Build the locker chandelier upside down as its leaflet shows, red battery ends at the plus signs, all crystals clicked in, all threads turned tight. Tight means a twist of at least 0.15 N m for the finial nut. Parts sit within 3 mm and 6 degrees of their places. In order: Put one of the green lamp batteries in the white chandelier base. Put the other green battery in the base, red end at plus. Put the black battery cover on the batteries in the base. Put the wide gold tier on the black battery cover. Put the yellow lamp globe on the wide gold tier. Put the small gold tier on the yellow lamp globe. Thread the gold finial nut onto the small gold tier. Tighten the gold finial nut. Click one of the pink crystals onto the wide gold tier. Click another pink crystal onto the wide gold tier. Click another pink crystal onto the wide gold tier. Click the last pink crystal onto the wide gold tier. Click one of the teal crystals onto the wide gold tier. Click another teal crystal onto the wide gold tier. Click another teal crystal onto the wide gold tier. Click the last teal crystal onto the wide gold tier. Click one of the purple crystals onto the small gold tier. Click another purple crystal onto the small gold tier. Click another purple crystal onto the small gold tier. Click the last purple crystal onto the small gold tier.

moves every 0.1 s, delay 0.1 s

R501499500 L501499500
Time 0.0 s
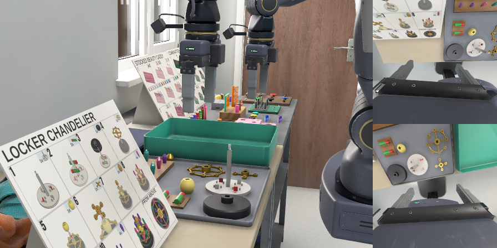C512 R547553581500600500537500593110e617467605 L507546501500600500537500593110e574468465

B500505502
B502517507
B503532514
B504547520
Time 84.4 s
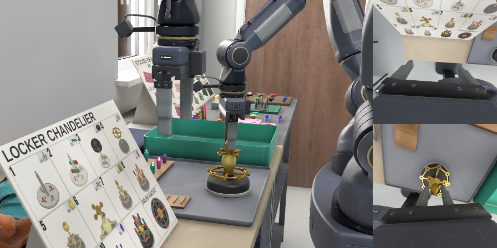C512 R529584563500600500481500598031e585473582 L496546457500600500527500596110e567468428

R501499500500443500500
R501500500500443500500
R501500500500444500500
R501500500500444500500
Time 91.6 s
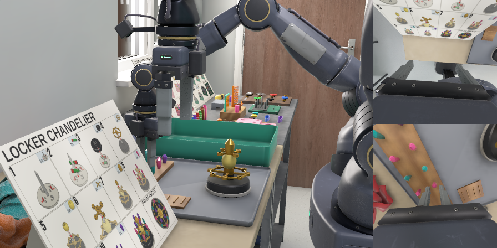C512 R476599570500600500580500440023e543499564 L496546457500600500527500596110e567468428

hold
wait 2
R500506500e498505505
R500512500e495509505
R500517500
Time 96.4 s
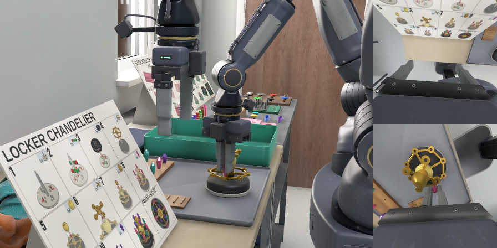C512 R525595551500600500579500439012e571473560 L496546457500600500527500596110e567468428

hold
R501502500
R501504500
R501505500
R501507500
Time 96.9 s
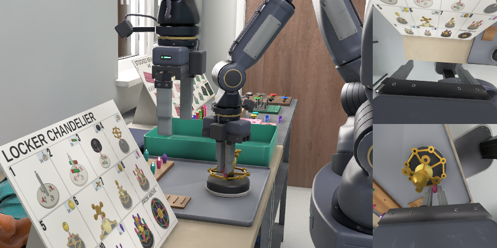C512 R525595551500600500579500439012e571473560 L496546457500600500527500596110e567468428

hold
hold
R501503500
R501501500
R501498500
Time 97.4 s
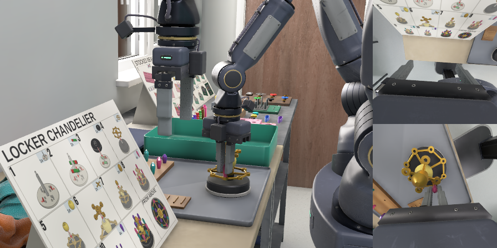C512 R525596551500600500579500439012e570473559 L496546457500600500527500596110e567468428

R501496500
hold
hold
hold
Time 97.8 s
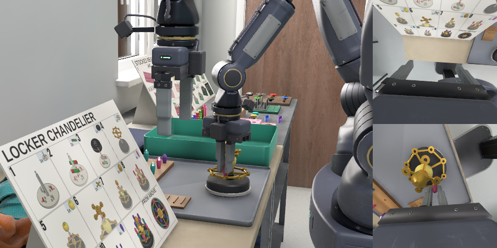C512 R525595551500600500579500439012e571473560 L496546457500600500527500596110e567468428

hold
R501500500
R501501500500501500510
R501501500500501500506
hold
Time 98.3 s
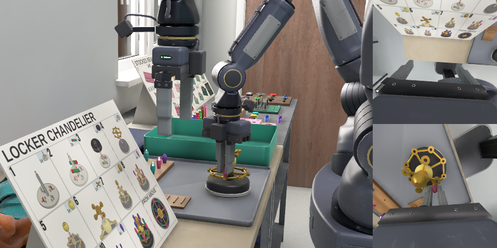C512 R525596551500600500578500438012e571473560 L496546457500600500527500596110e567468428

hold
hold
hold
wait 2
R501493500
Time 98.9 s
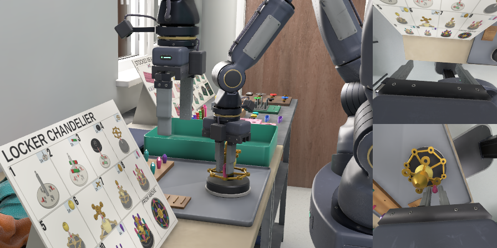C512 R525596551500600500578500438018e570473560 L496546457500600500527500596110e567468428

R501485500
R500472501
R497464504
R487469517
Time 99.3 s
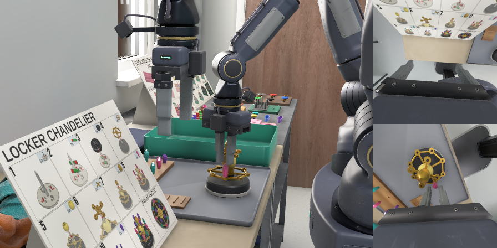C512 R525588551500600500578500438018e575471561 L496546457500600500527500596110e567468428

R477484530500499500505
R469499538
R468508539
R468512540
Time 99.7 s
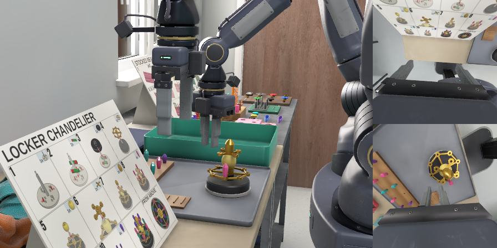C512 R515583563500600499579500439018e575472565 L496546457500600500527500596110e567468428

R469513539
R468513539
R468513539
R467513540
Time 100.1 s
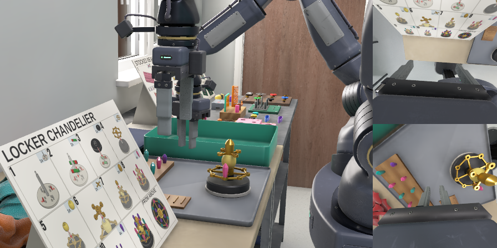C512 R500588578500600499579499439023e563480569 L496546457500600500527500596110e567468428

R469513538
R471513536e477531518
R475514531501499500500e479531517
R484515521e485524511
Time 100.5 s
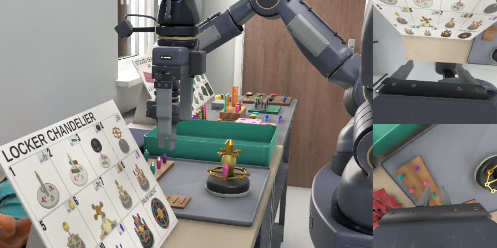C512 R487594593500600499579499439023e552492576 L496546457500600500527500596110e567468428

R493514508
R499508501
hold
hold
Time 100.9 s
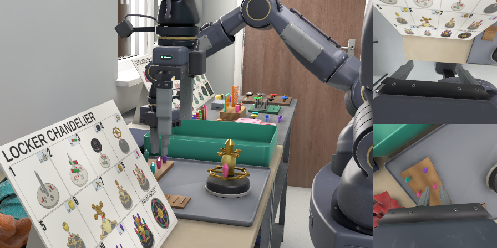C512 R484598597500600500580500439023e548498579 L496546457500600500527500596110e567468428

R501506500
R500513500
R500517500
R500515499
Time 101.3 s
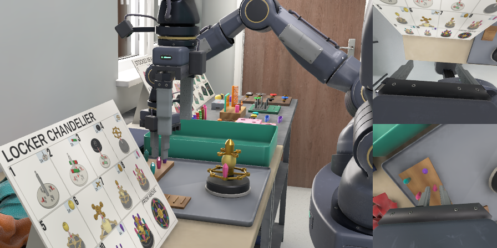C512 R484602597500600500579500439023e547500579 L496546457500600500527500596110e567468428

R501509499
hold
hold
R501499500500500501477
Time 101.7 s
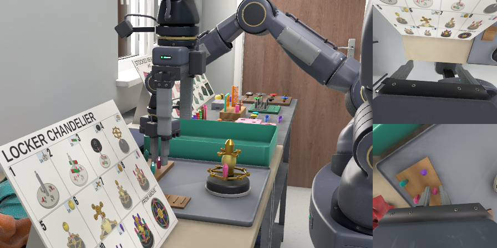C512 R484606597500600500579500439023e545502579 L496546457500600500527500596110e567468428

hold
hold
hold
hold
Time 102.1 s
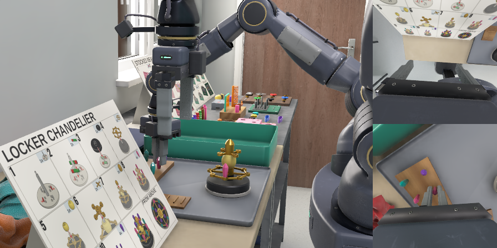C512 R484606597500600500579500439012e546502579 L496546457500600500527500596110e567468428

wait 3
R501492500
R503485499
R515480493
R530480485
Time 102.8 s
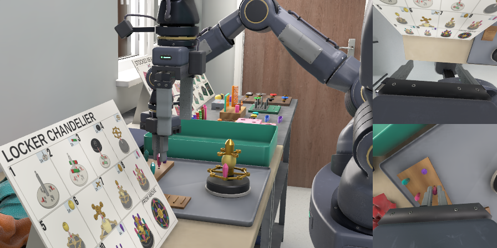C512 R484602597499600500579501439012e547500579 L496546457500600500527500596110e567468428

R543483479
R548487477500501499500
R550489476
R550489476
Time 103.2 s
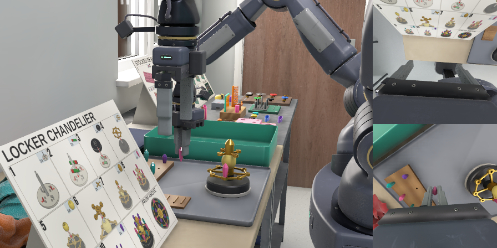C512 R502596589499600500579501439012e558487576 L496546457500600500527500596110e567468428

R550489476
R549489476
R547489477
R543492479
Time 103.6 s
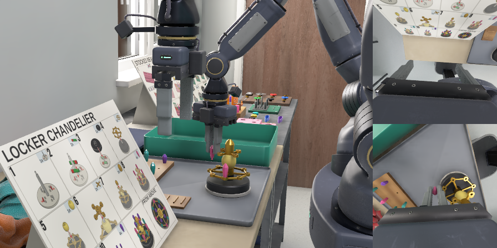C512 R522591580499600500579501439012e572475572 L496546457500600500527500596110e567468428

R530500485
R515508493
R505508498
hold
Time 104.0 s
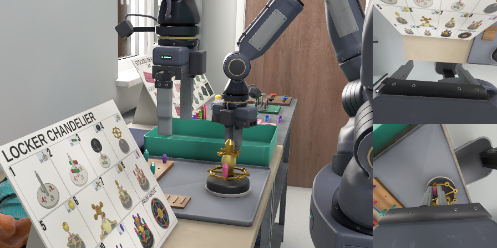C512 R533592575500600500579500439012e580471571 L496546457500600500527500596110e567468428

hold
hold
R501502500
R500505501
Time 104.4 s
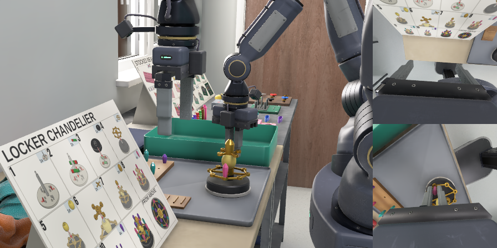C512 R533593575500600500579500439012e580471571 L496546457500600500527500596110e567468428

R501506500
R501505500
R501503500
hold
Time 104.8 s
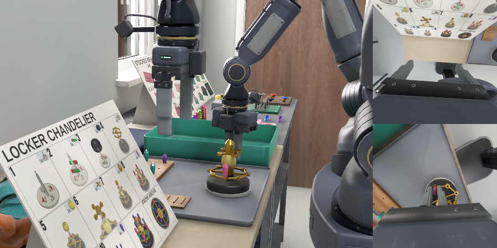C512 R533595575500600500579500439012e578472571 L496546457500600500527500596110e567468428

hold
hold
R501502500
R501505500
R501506500
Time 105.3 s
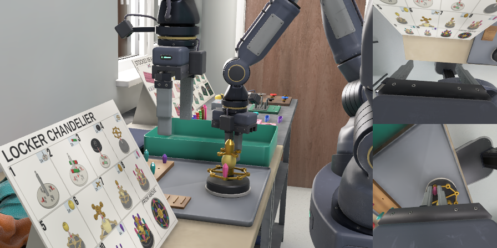C512 R533595575500600500579500439012e577472571 L496546457500600500527500596110e567468428

R501507500
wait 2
R501504500
R501501500
R501499500
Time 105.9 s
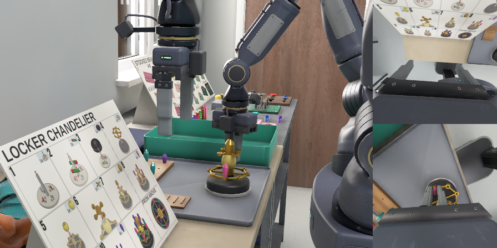C512 R533596575500600500579500439012e577473571 L496546457500600500527500596110e567468428

R501497500e503499504
R501496500
hold
hold
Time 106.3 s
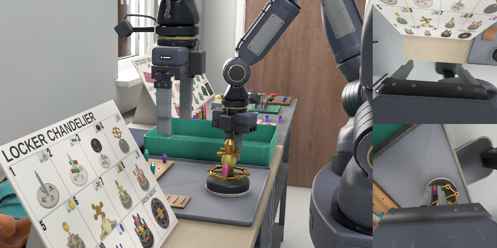C512 R533595575500600500579500439012e578472572 L496546457500600500527500596110e567468428

hold
R501500500
R501501500499500501510
R501501499499500501506
hold
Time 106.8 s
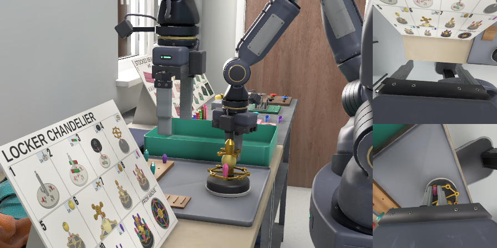C512 R533596575500600500579500439012e578472572 L496546457500600500527500596110e567468428

hold
hold
hold
hold
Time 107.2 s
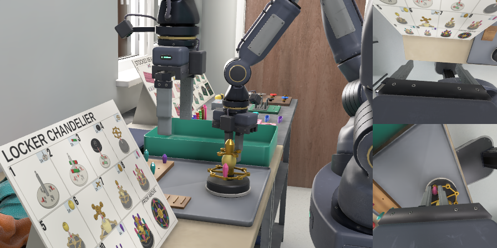C512 R533596575499600500579500439018e578472572 L496546457500600500527500596110e567468428

hold
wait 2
R501492500
R500482500
R497468500500498500500
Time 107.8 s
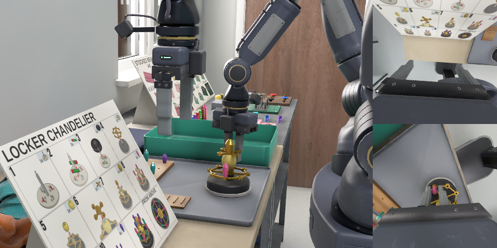C512 R533595575500600500579500439018e578472572 L496546457500600500527500596110e567468428

R491461500500494500500
R473471501500482500500
R456488501500471499505
R446504501500465499500
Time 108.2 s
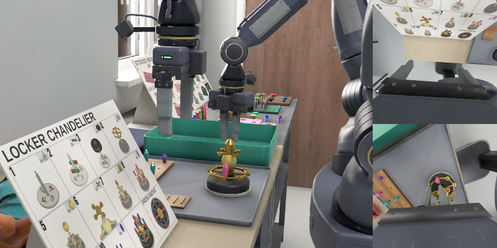C512 R527581575499600500585501448018e585470572 L497546457500600500527500596110e567468428

R444510501500464500500
R446512502500464501500
R447512502500464501500
R444513502500463501500
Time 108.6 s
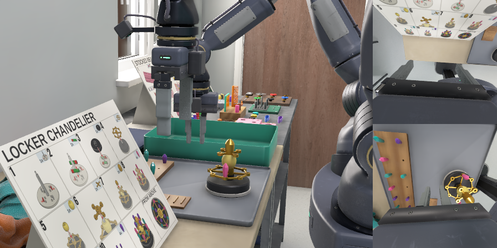C512 R505584575501600500600499495023e567478573 L496546457500600500527500596110e567468428

R445513501500464501500
R444513501500464501500
R446513502500464501500
R449513502500466501500
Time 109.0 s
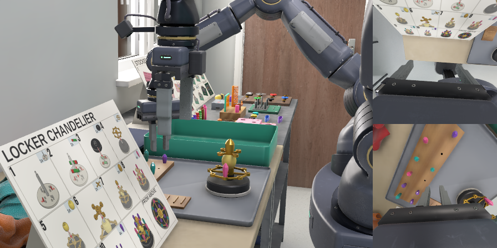C512 R482590575500600500589500546023e550493575 L496546457500600500527500596110e567468428

R453514502501469501500
R470515501501480501500
R486516500500490501500
R497509500
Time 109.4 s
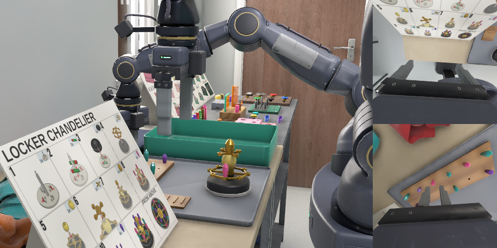C512 R463596574501600500563500578023e538512573 L496546457500600500527500596110e567468428

hold
hold
R501506500
R501513500
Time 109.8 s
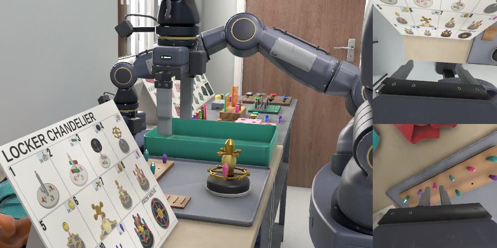C512 R462598574500600500561500579023e537514574 L496546457500600500527500596110e567468428

R501517500
R501515500
R501510500
hold
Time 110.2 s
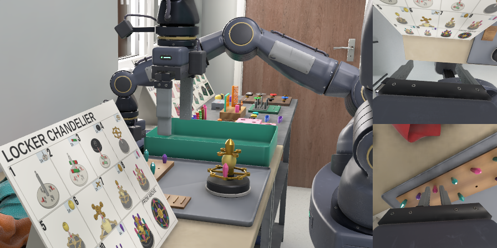C512 R462605574500600500561500579023e535517574 L496546457500600500527500596110e567468428

hold
R501499500500500500477
R501499500
hold
hold
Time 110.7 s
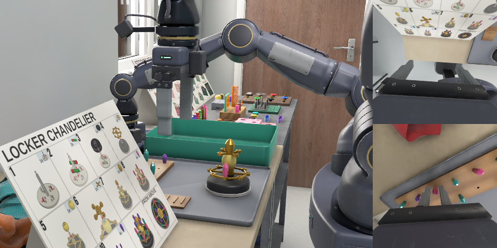C512 R462606574500600500561500579019e535517573 L496546457500600500527500596110e567468428

hold
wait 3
R501492500
R504484500
R518479497
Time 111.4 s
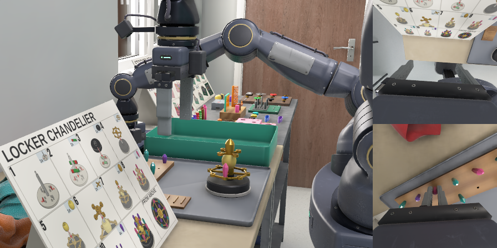C512 R462605574500600500561500579012e535517573 L496546457500600500527500596110e567468428

R535481494
R548483492e530455509
R553487491e533458509
R556488490500500499500e534461506
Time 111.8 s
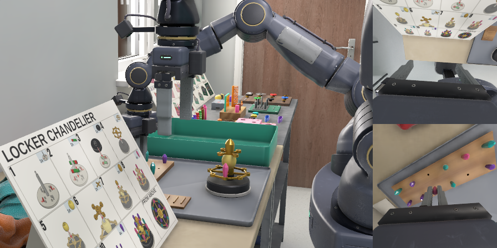C512 R474597573499600500561501579012e544502576 L496546457500600500527500596110e567468428

R556489490e534465503
R556489490e535468502
R556489491
R554490491
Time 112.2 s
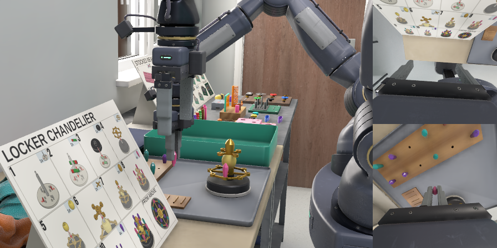C512 R496593569500600500561500579012e559487578 L496546457500600500527500596110e567468428

R549492491
R534500493
R517508497
R506508499
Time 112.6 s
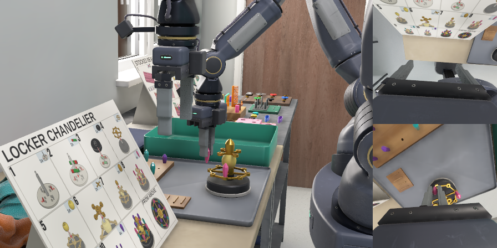C512 R516590567500600500561500579012e572478578 L497546457500600500527500596110e567468428

R502503500500501500500
hold
hold
R501502500
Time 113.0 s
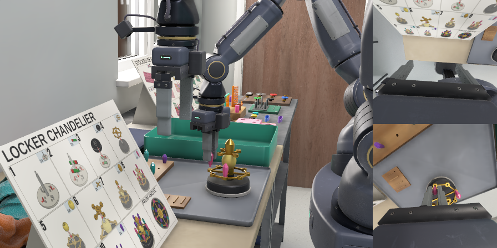C512 R517593567500600500562500579012e571478578 L496546457500600500527500596110e567468428

R502505501
R502506501
R501505500
hold
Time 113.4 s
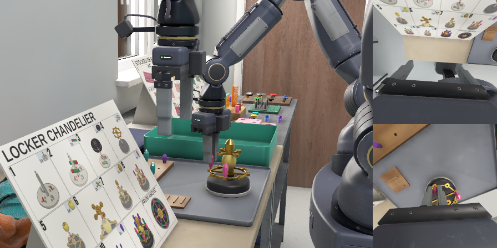C512 R517594567500600500562500579012e570479578 L496546457500600500527500596110e567468428

R501502500
R501500500
hold
hold
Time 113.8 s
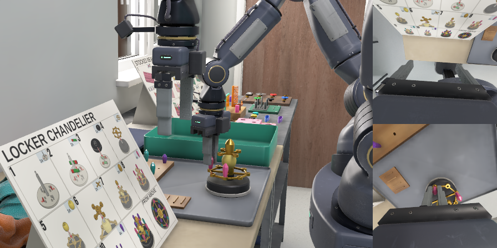C512 R517595567500600500562500579012e569479578 L496546457500600500527500596110e567468428

R501502500
R501504500
R501506500
R501507500
R501507500
hold
R502504500
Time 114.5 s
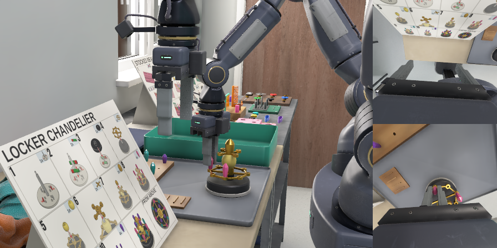C512 R517596567500600500562500579012e569479578 L496546457500600500527500596110e567468428

R502501500
R502499500
R502497500
R501496500
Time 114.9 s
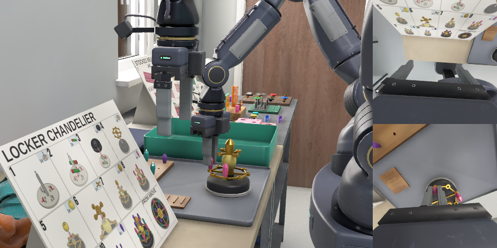C512 R517596567500600500562500579012e569479578 L496546457500600500527500596110e567468428

hold
hold
hold
R501500500
R501501500500500500510
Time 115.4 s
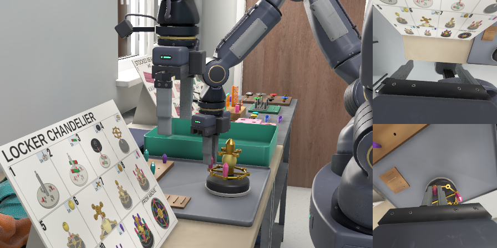C512 R517595567500600500562500579012e569479578 L496546457500600500527500596110e567468428

R501501500500500500506
hold
hold
hold
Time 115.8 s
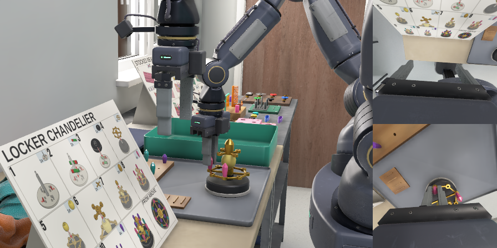C512 R517596567500600500562500579020e569479578 L496546457500600500527500596110e567468428

hold
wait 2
R501493500
R500485500
R495476505
